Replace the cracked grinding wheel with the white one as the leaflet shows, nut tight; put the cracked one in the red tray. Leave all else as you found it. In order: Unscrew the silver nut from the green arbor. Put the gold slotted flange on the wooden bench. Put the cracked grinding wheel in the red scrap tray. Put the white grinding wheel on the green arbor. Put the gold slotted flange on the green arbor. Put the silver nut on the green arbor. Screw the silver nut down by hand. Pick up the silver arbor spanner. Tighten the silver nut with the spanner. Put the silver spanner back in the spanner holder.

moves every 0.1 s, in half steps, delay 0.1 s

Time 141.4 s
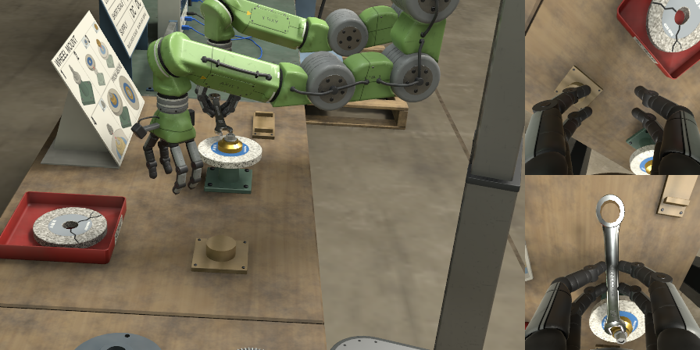C527 R483696712501600500599499516013t518486645i518514645m482514645r482485645e559645721 L466689606500600500434500575061t519539646i518461646m482461646r482539646e540640623

hold
hold
Ri500468482r500535479
hold
R504496499
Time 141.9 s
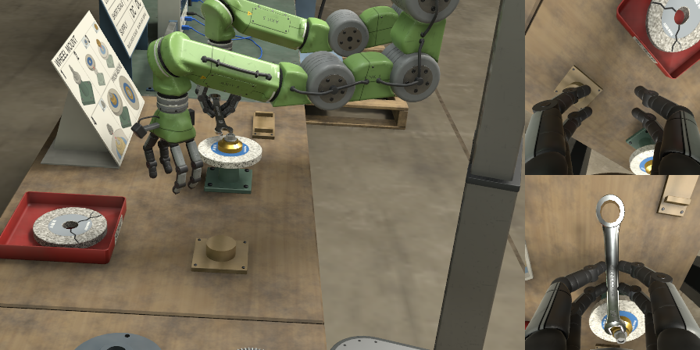C527 R483696712500600500599500516013t518486645i518514645m482514645r482485645e559645721 L466689606500600500434500575061t519539646i518461646m482461646r482539646e540640623

hold
hold
hold
R506498501
R508498497
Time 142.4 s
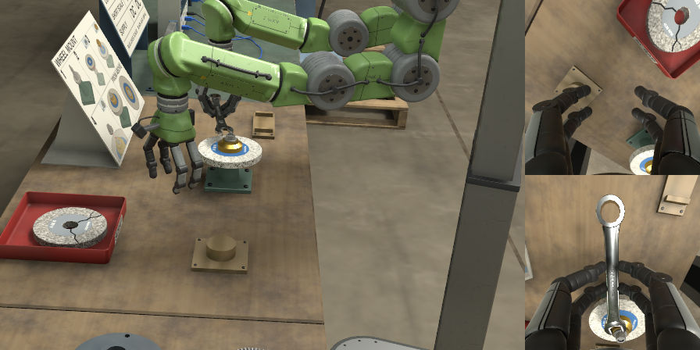C527 R483696712500600500599500516013t518486645i518514645m482514645r482485645e559645721 L466689606500600500434500575061t519539646i518461646m482461646r482539646e540640623

R510498493
R508498491
R508498491
R508496491
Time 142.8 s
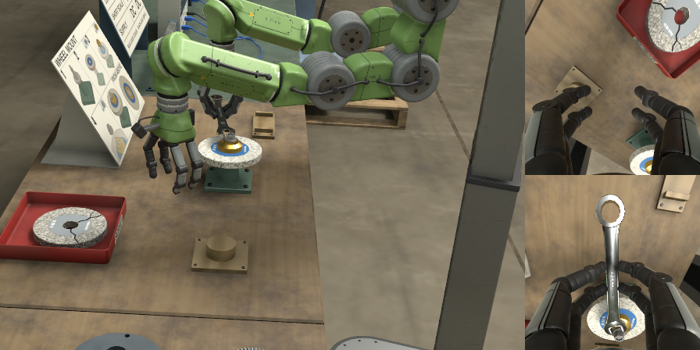C527 R485696710500600500599500516013t518486645i518514645m482514645r482485645e560646721 L466689606500600500434500575061t519539646i518461646m482461646r482539646e540640623

R508496491
R508498491
R508498491
R508498491
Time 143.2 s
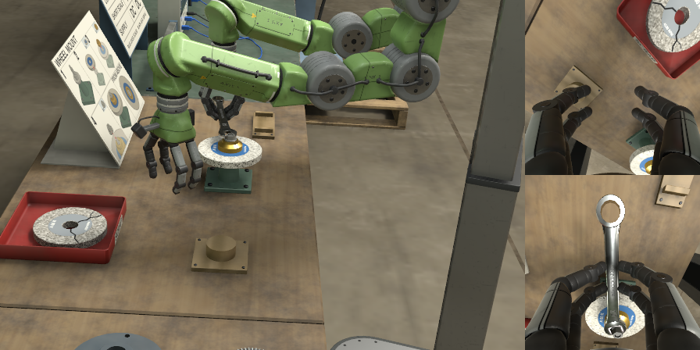C527 R486696708500600500599500516013t518486645i518514645m482514645r482485645e561646720 L466689606500600500434500575061t519539646i518461646m482461646r482539646e540640623

R508498491
R507498490
R507496490
R507496492
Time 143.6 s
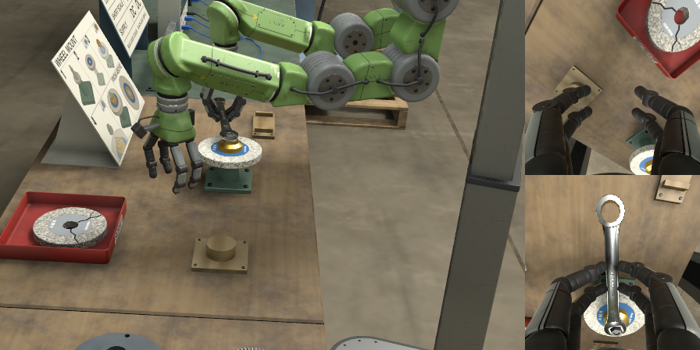C527 R487696706500600500599500515013t518486645i518514645m482514645r482485645e562647719 L466689606500600500434500575061t519539646i518461646m482461646r482539646e540640623

R505498496
hold
hold
hold
R518496504500514500500
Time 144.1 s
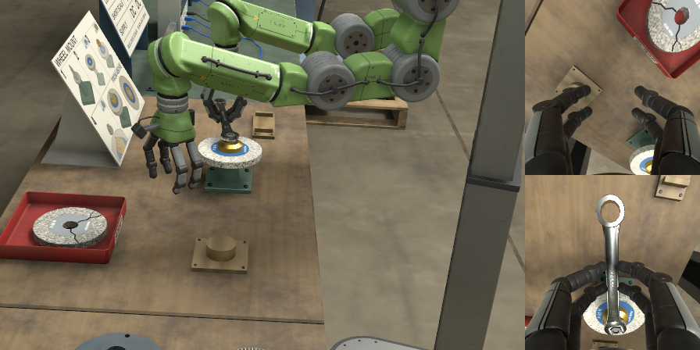C527 R487696705500600500599500516013t518486645i518514645m482514645r482485645e562647719 L466689606500600500434500575061t519539646i518461646m482461646r482539646e540640623

R534496505500530500500
R540496503500534500500
R540498500500534500500
R539500498499534498500
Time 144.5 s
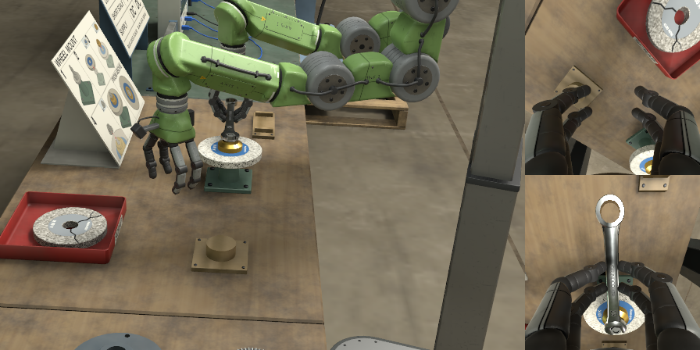C527 R492696705500600500600500498013t518486645i518514645m482514645r482485645e567649719 L466689606500600500434500575061t519539646i518461646m482461646r482539646e540640623

R536498495499534498500
R537498492499534498500
R537498490499534498500
R540498487499536498500
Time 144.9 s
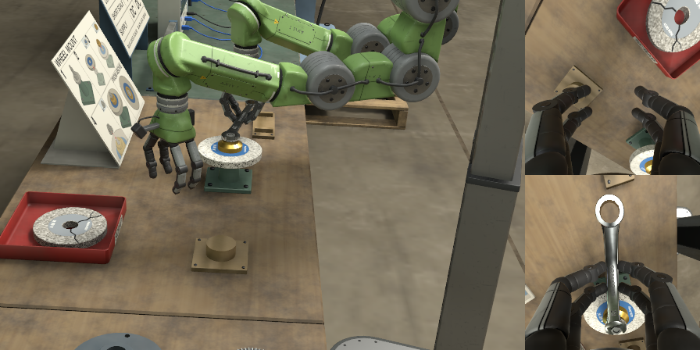C527 R500696704500600500596500473013t518485645i518514645m482514645r482485645e573653720 L466689606500600500434500575061t519539646i518461646m482461646r482539646e540640623

R538498484500536500500
R535498484500534500500
R536498481499534498500
R535498476499534498500i500470483m500467480r500535478e518498497 Le497502500
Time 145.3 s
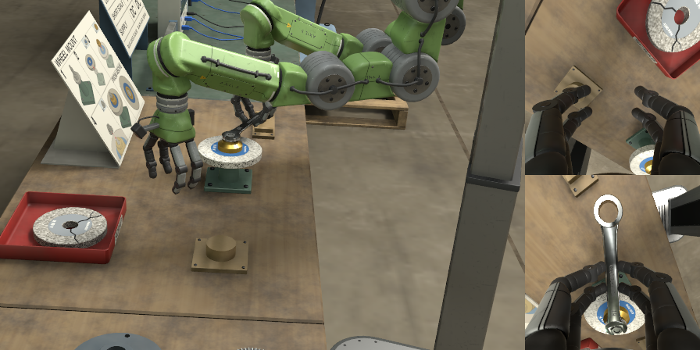C527 R507696702499600500586501448013t518485645i518513645m482514645r482485645e579656720 L466689606500600500434500575061t519539646i518461646m482461646r482539646e540640623

R534498475499534498500e519494496 Le497504500
R534498472499536498500
R533498468499536498500
R531500464497536500500
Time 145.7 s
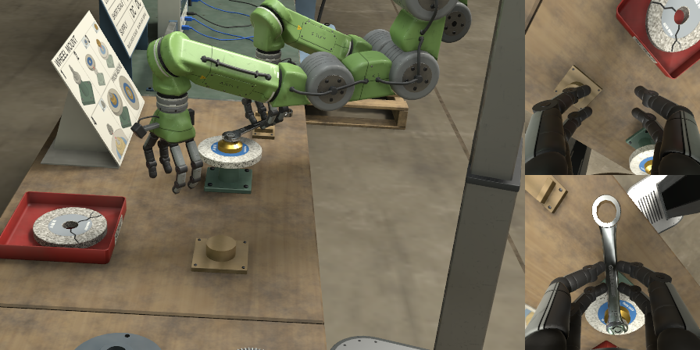C527 R513696697500600501569501428013t518484645i518513645m482514645r482485645e583656719 L466689606500600500434500575061t519539646i518461646m482461646r482539646e540641623

R528500467497532500500i500471484
R519496476499520498500
Ri500473485m500467481
hold
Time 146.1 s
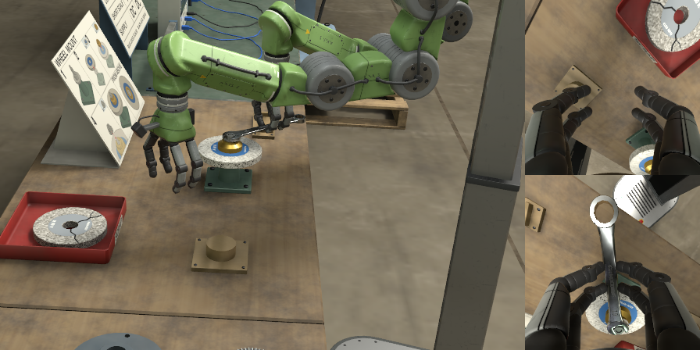C527 R516696693499600501552501415013t518483645i518512645m482514645r482485645e586658718 L466689606500600500434500575061t519539646i518461646m482461646r482539646e540641623

hold
R516498475497516500500
R522498463497530500500
R519498468497522500500
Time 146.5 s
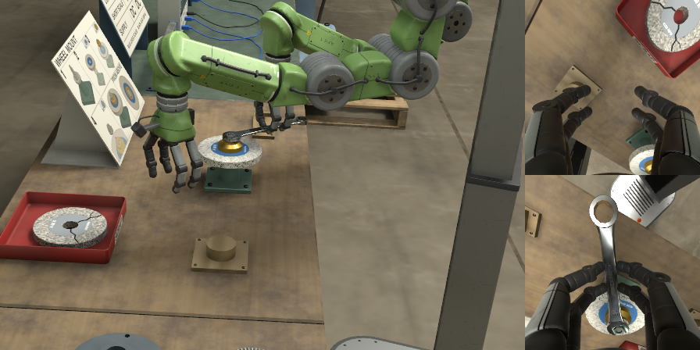C527 R518696691500600501545501411013t518483646i518512645m482514645r482485645e586658718 L466689606500600500434500575061t519539646i518461646m482461646r482539646e540641623

Rt501526487i500474486
Ri500469481m500467480r500534480
hold
R506496491499498498500
R502496499499488498500
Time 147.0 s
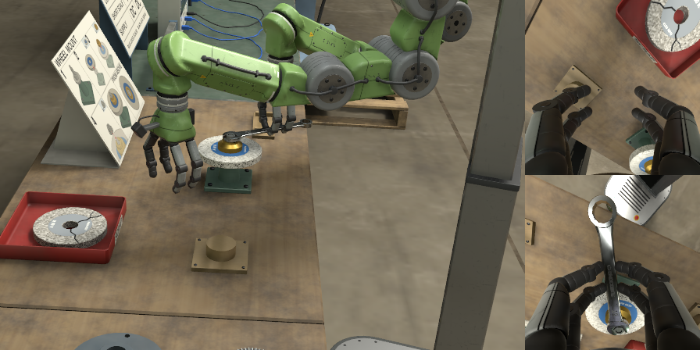C527 R519696689500600501540501408013t518482646i518511644m482513645r482484645e586659717 L466689606500600500434500575061t519539646i518461646m482461646r482539646e540641623

R496498511497478500500e498488507 Le496502501
R502498519497482500500m500468481r500536479
R514498522i500467480
R526498528
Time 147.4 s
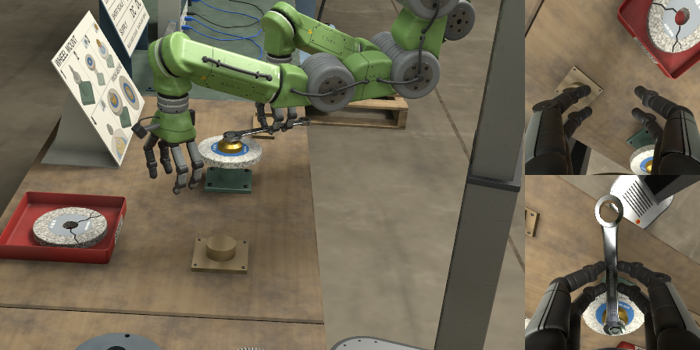C527 R519696692501600500550500413013t518484645i518513645m482513645r482484645e587657718 L466689605500600500434500575061t519539646i518461646m482461646r482539646e540641623

R533498538500502500500
R530498550500514500500
R522498559500528500500
R508498557500544500500
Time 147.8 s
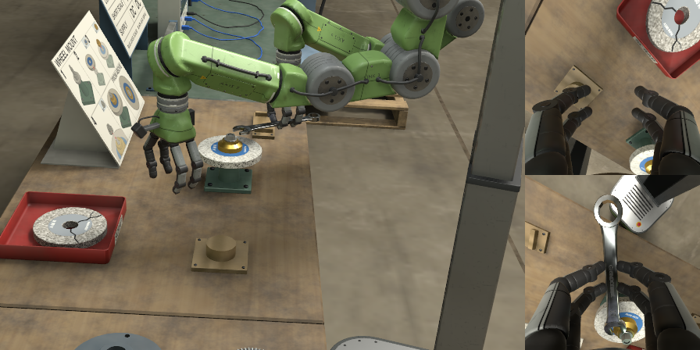C527 R524696701500600499543499410013t518484645i518513645m482513645r482484645e594658722 L466689606500600500434500575061t519539646i518461646m482461646r482539646e540641623

R495500554502554499500
R488498554502558499500
R489498556500558500500
R489502556501558502500t500524488i500467479
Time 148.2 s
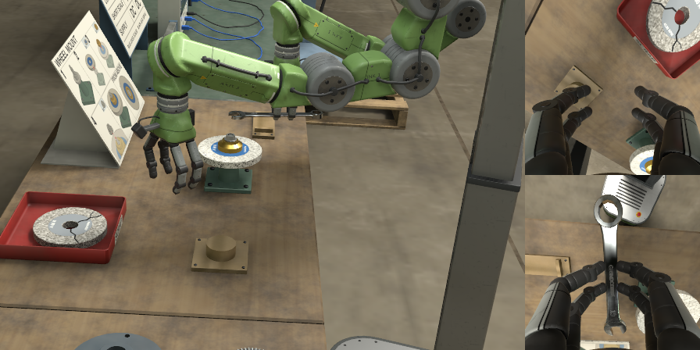C527 R523696713501600499504499400013t518484645i518513645m482513645r482484645e595659725 L466689606500600500434500575061t519539646i518461646m482461646r482539646e540641623

R491502554503558500500
R492502556502558499500
R491506554500558500500
R489510556501558502500
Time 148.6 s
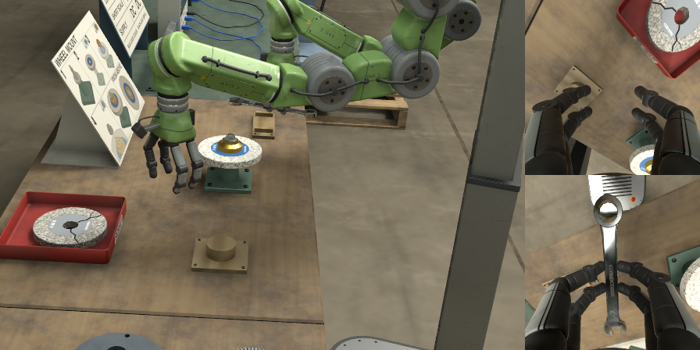C527 R520697725501600499460500408013t518484645i518513645m482513645r482484645e593661727 L466689606500600500434500575061t519539646i518461646m482461646r482539646e540641623

R489512556501558502500
R491514554500558500500
R491516554502558499500
R490520553503558500500
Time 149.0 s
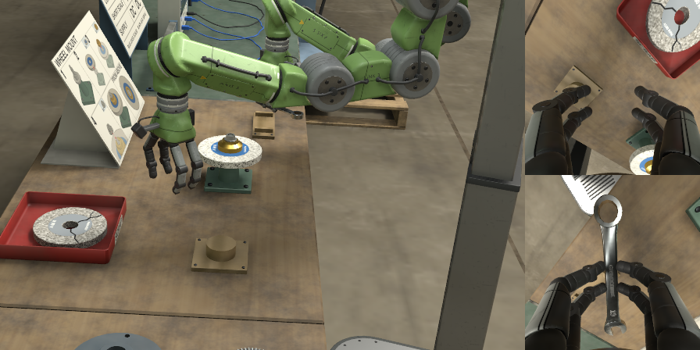C527 R518700737501600499424500435013t518484645i518513645m482513645r482484645e590664730 L466689606500600500434500575061t519539646i518461646m482461646r482539646e540641623

R490522553501558502500
R491522554501558502500
R492524553503556500500
R494524545500554500500
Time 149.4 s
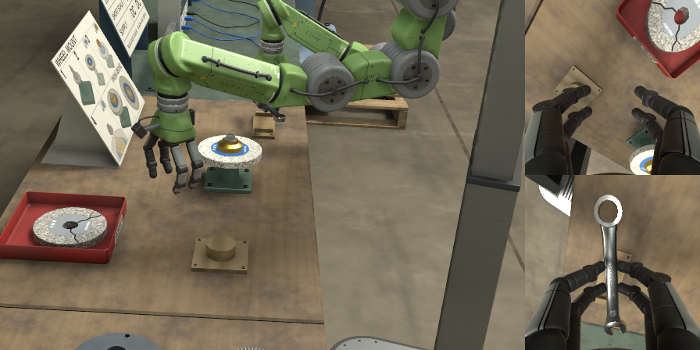C527 R515706749501600500403501474013t518484645i518513645m482513645r482484645e586668733 L466689606500600500434500575061t519539646i518461646m482461646r482539646e540641623

R496526535500548500500
R496534525501530502500
R498540517
R502534509
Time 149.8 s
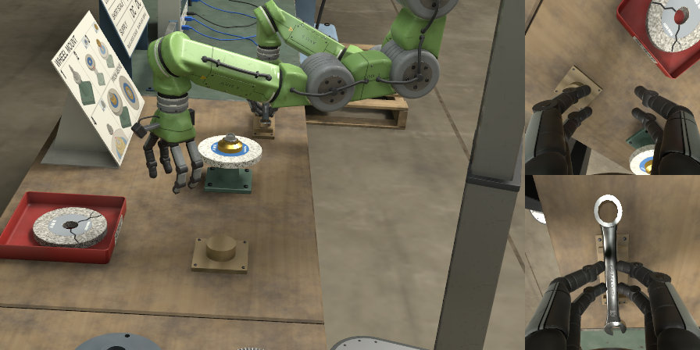C527 R513713756501600499400501503013t518484645i518513645m482513645r482484645e584671736 L466689606500600500434500575061t519539646i518461646m482461646r482539646e540641623

R504524502
R503516500
R503510500i501466478m501468481r501536479
hold
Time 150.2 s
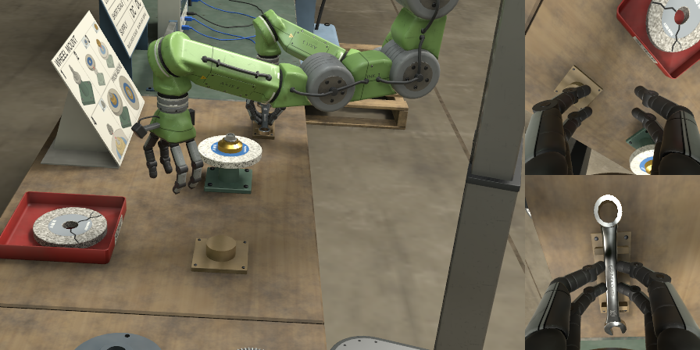C527 R513719756500600499400500503013t518484645i518513645m482513645r482484645e586672736 L466689606500600500434500575061t519539646i518461646m482461646r482539646e540641623

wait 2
R501500502t500513495i500481491m500482492r500520491
Rt500501500i500499500m500499500r500501500
R503498500t500499500i500501500m500501500r500499500
Rt500499500i500501500m500501500r500499500
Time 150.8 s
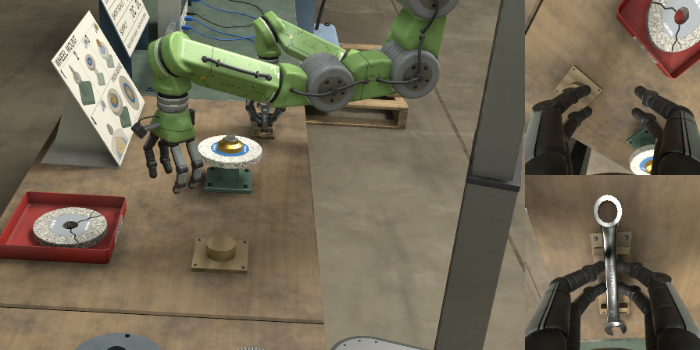C527 R513720756500600499400500502014t518483646i518513645m482514645r482483646e586672736 L466689606500600500434500575061t519539646i518461646m482461646r482539646e540641623

Rt500498499i500501499m500501499r500499499
Rt500498499i500502499m500502499r500498499
Rt500494500i500508500m500508500r500494500
Ri500509501m500508501r500494501
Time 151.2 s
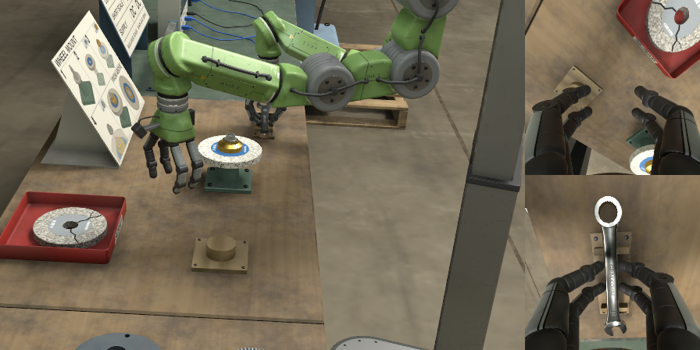C527 R513719756500600499400500502019t518481645i518516645m482516645r482481645e586672736 L466689606500600500434500575061t519539646i518461646m482461646r482539646e540641623

Rt500496501
Ri500504501
R502488499
R502468499m500501501
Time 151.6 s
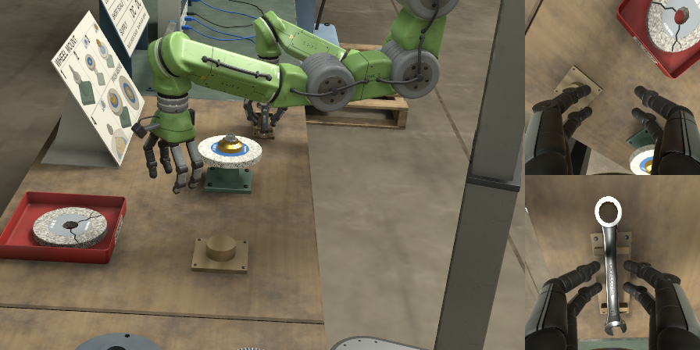C527 R513719756500600499400500502033t518475646i518524646m482524646r482476646e586672736 L466689606500600500434500575061t519539646i518461646m482461646r482539646e540641623

R500444500
R501422502502500499500
R503418500
R500428500
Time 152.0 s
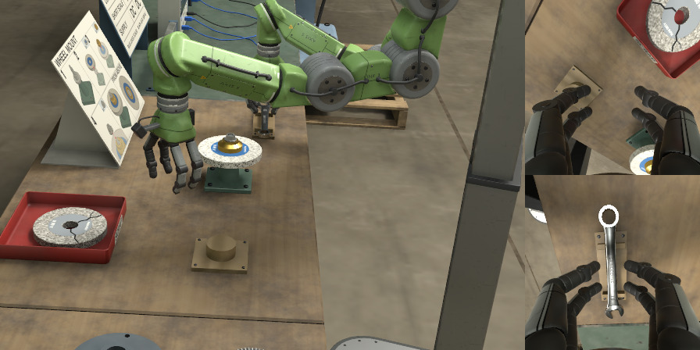C527 R513708756500600500400500502033t518475646i518524646m482525647r482475646e584670736 L466689606500600500434500575061t519539646i518461646m482461646r482539646e540641623

R500446500
R503462500500500500500
R503478500
hold
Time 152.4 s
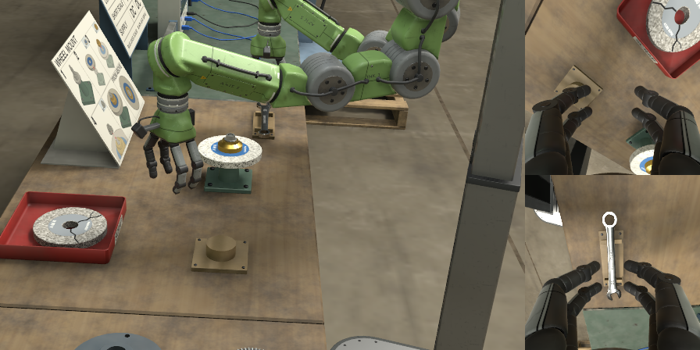C527 R513696756500600500400500502033t518475646i518524646m482525647r482475646e582661737 L466689606500600500434500575061t519539646i518461646m482461646r482539646e540641623

hold
hold
hold
hold
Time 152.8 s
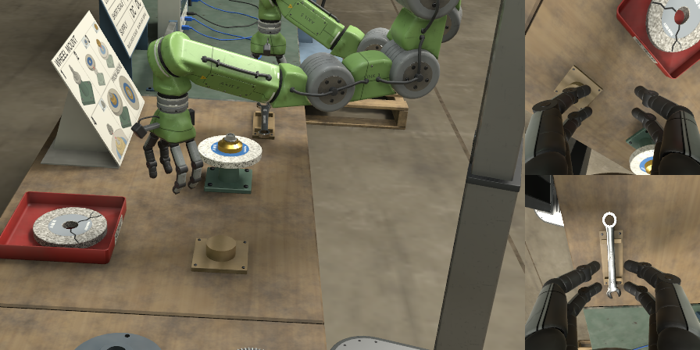C527 R513695756500600500400500502033t518475646i518524646m482525647r482475646e582660737 L466689606500600500434500575061t519539646i518461646m482461646r482539646e540641623

hold
hold
R503498500
hold
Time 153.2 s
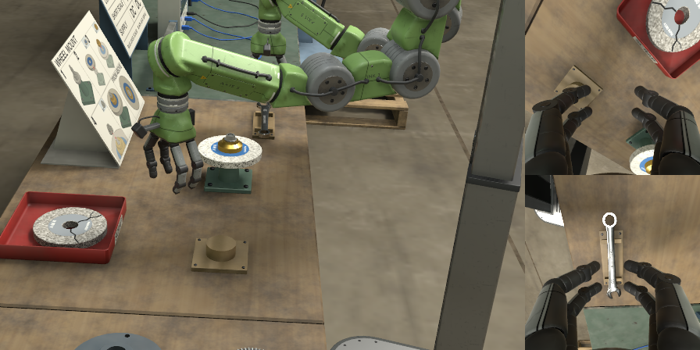C527 R513695756500600500400500502033t518475646i518524646m482525647r482475646e582660737 L466689606500600500434500575061t519539646i518461646m482461646r482539646e540641623

hold
hold
hold
hold
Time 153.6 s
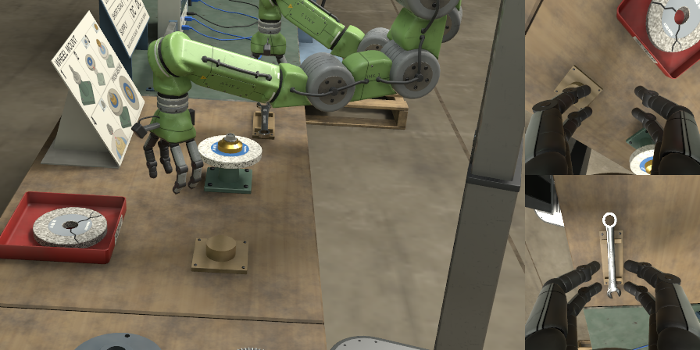C527 R513695756500600500400500502033t518475646i518524646m482525647r482475646e582660737 L466689606500600500434500575061t519539646i518461646m482461646r482539646e540641623

done
